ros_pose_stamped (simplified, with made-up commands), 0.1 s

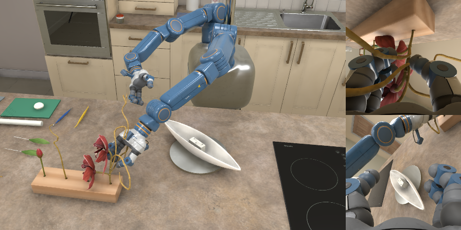R 400 500 193, -27 95 -18, 57 1 -82, 70, tips 0 -47 116, 15 45 117, -15 45 117. L 475 815 117, 65 53 -55, -67 74 -8, 16, tips 0 20 116, 15 -18 117, -15 -18 117. Camera 312 1634 871, -2 -82 -57, -100 2 1
right_pose: {position: {x: 0.4005, y: 0.5001, z: 0.1929}, orientation: {x: -0.698, y: -0.319, z: -0.098, w: 0.634}}
right_gripper: {position: 0.0695}
right_thumb: {thumb_x: 0.0000, thumb_y: -0.0469, thumb_z: 0.1159}
right_index: {index_x: 0.0150, index_y: 0.0454, index_z: 0.1174}
right_middle: {middle_x: -0.0151, middle_y: 0.0451, middle_z: 0.1171}
left_pose: {position: {x: 0.4751, y: 0.8153, z: 0.1173}, orientation: {x: -0.337, y: 0.814, z: 0.136, w: 0.453}}
left_gripper: {position: 0.0157}
left_thumb: {thumb_x: 0.0000, thumb_y: 0.0200, thumb_z: 0.1160}
left_index: {index_x: 0.0152, index_y: -0.0182, index_z: 0.1170}
left_middle: {middle_x: -0.0152, middle_y: -0.0184, middle_z: 0.1171}

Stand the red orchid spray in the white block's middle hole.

right_gripper: {position: 0.0699}
right_thumb: {thumb_x: 0.0000, thumb_y: -0.0472, thumb_z: 0.1160}
right_index: {index_x: 0.0150, index_y: 0.0458, index_z: 0.1174}
right_middle: {middle_x: -0.0151, middle_y: 0.0454, middle_z: 0.1172}
left_pose: {position: {x: 0.4766, y: 0.8174, z: 0.1169}, orientation: {x: -0.339, y: 0.812, z: 0.142, w: 0.454}}
left_gripper: {position: 0.0162}
left_thumb: {thumb_x: 0.0000, thumb_y: 0.0202, thumb_z: 0.1161}
left_index: {index_x: 0.0152, index_y: -0.0185, index_z: 0.1172}
